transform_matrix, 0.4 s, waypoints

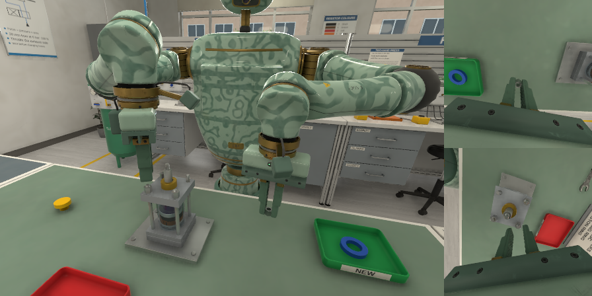R 564 -101 171, 0 -2 -100, 87 49 -1, 21. L 513 130 95, 0 -1 -100, -18 -98 1, 12. Base. Camera 858 111 351, -91 -21 -37, -24 97 2
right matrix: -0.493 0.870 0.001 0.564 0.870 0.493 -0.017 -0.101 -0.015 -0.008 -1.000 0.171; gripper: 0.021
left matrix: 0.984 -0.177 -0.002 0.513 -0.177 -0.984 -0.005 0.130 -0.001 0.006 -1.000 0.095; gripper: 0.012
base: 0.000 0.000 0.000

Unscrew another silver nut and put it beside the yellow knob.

right matrix: -0.493 0.870 0.004 0.565 0.870 0.493 -0.014 -0.101 -0.014 -0.004 -1.000 0.170
left matrix: 0.916 -0.402 0.000 0.514 -0.402 -0.916 0.003 0.183 -0.002 -0.003 -1.000 0.063; gripper: 0.000
